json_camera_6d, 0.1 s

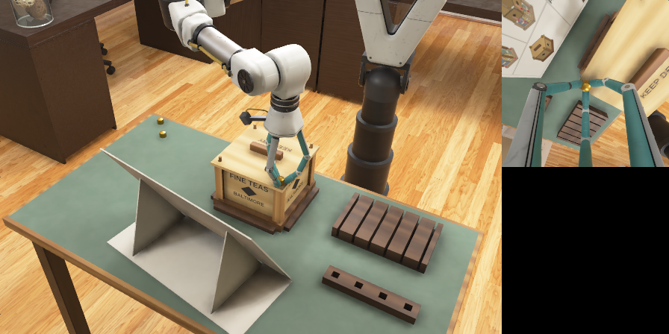R 70 30 1140, 0 78 62, 52 -53 67, 14, tips 0 -13 198, 13 8 199, -11 7 198. Base. Camera 1691, 0 -78 -62
{"arm": {"position": [0.070, 0.030, 1.140], "rotation": [-0.857, -0.323, 0.402, 0.516, -0.533, 0.670], "gripper": 0.014, "thumb": [0.000, -0.013, 0.198], "index": [0.013, 0.008, 0.199], "middle": [-0.011, 0.007, 0.198]}, "base": [0.000, 0.000, 0.000]}

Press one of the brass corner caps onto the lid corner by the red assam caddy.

{"arm": {"position": [0.069, 0.038, 1.147], "rotation": [-0.857, -0.323, 0.402, 0.516, -0.535, 0.669], "gripper": 0.013, "thumb": [0.000, 0.006, 0.192], "index": [-0.016, -0.009, 0.185], "middle": [0.014, -0.004, 0.187]}, "base": [0.000, 0.000, 0.000]}
